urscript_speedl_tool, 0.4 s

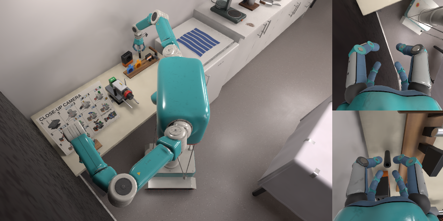R -177 1176 1414, 1 100 0, 0 0 -100, 36, tips 0 -25 123, 25 0 123, 0 25 123, -24 0 123. L -320 933 374, 0 100 0, 28 0 96, 53, tips 0 33 123, 33 0 123, 0 -33 123, -33 0 123. Base. Camera 2064, 4 83 56, 100 -4 0

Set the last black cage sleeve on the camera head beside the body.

speedl(in_tool([0.002, 0.000, 0.037, 0.01, -0.01, 0.00]), a=5) # right
rq_move(182) # right
set_thumb([0.000, 0.000, 0.000]) # right
set_index([0.000, 0.000, 0.000]) # right
set_middle([0.000, 0.000, 0.000]) # right
set_ring([0.000, 0.000, 0.000]) # right
speedl(in_tool([0.000, 0.000, 0.000, 0.00, 0.00, 0.00]), a=5) # left
rq_move(148) # left
set_thumb([0.000, 0.000, 0.000]) # left
set_index([0.000, 0.000, 0.000]) # left
set_middle([0.000, 0.000, 0.000]) # left
set_ring([0.000, 0.000, 0.000]) # left
set_base([0.000, 0.000, 0.000])
